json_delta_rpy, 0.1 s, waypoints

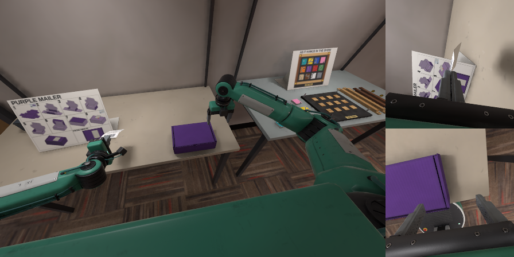R 571 -226 954, 0 0 -100, -2 -100 0, 96. L 539 318 963, 94 14 -31, -31 -1 -95, 0. Base. Camera 131 -13 1450, 64 -11 -76, -17 -99 0

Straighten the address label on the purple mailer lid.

{"right": {"position": {"x": 42.0, "y": 8.1, "z": -15.0}, "rotation": {"roll": 0.1, "pitch": 0.0, "yaw": 0.4}, "grip": 0.50}, "left": {"position": {"x": -0.2, "y": -60.8, "z": 0.0}, "rotation": {"roll": 0.1, "pitch": -0.2, "yaw": -0.1}}, "base": {"forward": 0.0, "left": 0.1, "turn_left": 0.0}}
